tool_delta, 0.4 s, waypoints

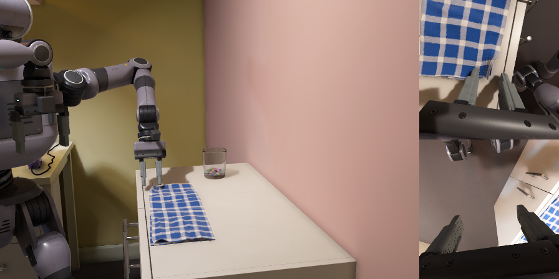R -390 203 974, 0 100 0, 70 0 72, 94. L -182 382 1254, 7 94 -34, -98 1 -18, 35. Camera 1207, 0 20 98, 100 1 0

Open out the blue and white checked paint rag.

R500500500 L502498499500500500485
